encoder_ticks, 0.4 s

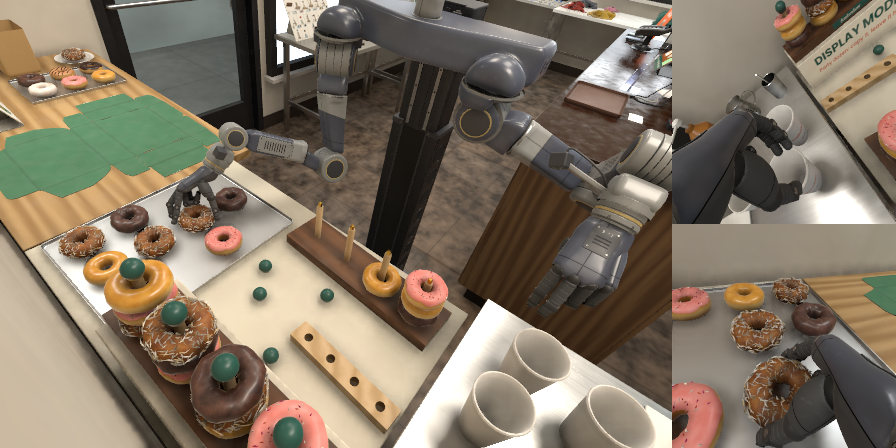R joints -32 18 58 101 4 -68 18, 537 -274 24, 31 40 -87, 78 -62 0, 90, tips 15 -6 124, 24 100 126, 6 98 125, -10 40 66, -22 39 59. L joints 98 76 -54 100 84 -91 -5, 375 485 258, 0 0 -100, -100 0 0, 39, tips 15 -20 125, 24 -74 125, 6 -74 125, -10 -40 66, -21 -39 59. Torso joints 582. Base. Camera 868 415 689, -60 -42 -68, -64 76 9
1685,2253,2709,3202,2091,1269,2251,90,15,-6,124,24,100,126,6,98,125,-10,40,66,-22,39,59,3166,2916,1439,3183,3007,1017,1989,39,15,-20,125,24,-74,125,6,-74,125,-10,-40,66,-21,-39,59,582,0,0,2048

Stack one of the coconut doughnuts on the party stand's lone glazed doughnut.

1685,2253,2709,3202,2090,1268,2251,73,15,3,126,23,99,126,6,94,125,-10,40,63,-21,39,56,3166,2916,1439,3183,3007,1017,1989,39,15,-20,125,24,-74,125,6,-74,125,-10,-40,66,-22,-39,59,582,0,0,2048
